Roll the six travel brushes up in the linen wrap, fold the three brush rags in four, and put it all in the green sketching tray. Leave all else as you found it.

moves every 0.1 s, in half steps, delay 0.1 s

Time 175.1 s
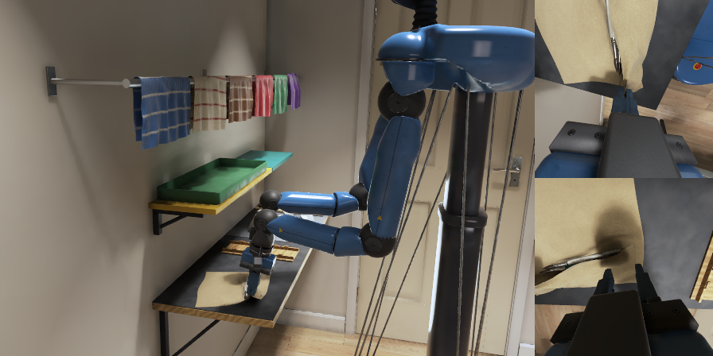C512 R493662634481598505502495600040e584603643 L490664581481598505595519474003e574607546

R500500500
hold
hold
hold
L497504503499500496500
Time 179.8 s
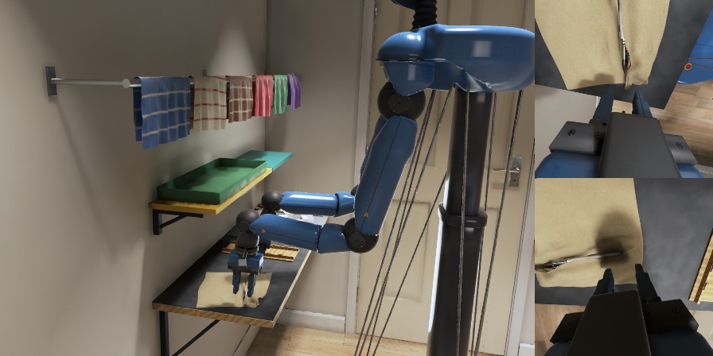C512 R493662634480598505501495600040e584604643 L484665582494600506596507473031e562605550

L502524505491500495500
L501522503497500497500
L500520500
L500518500
L502514501
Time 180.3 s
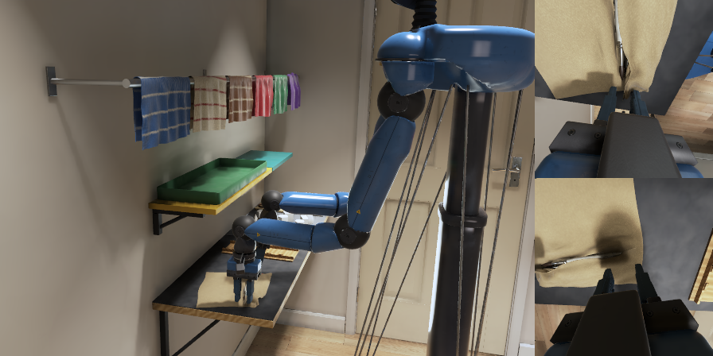C512 R493663634480598505501495600040e584604643 L484672583499600500596501473027e558603553

L501512503
L499510502
hold
hold
hold
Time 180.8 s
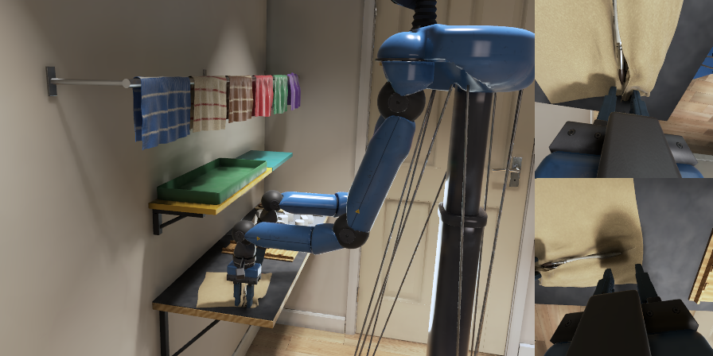C512 R493663634480598505501495600040e584604643 L484675583499600500596501473027e557603553

L503500499500500500493
hold
L500500500
hold
hold
L500500500500500500493
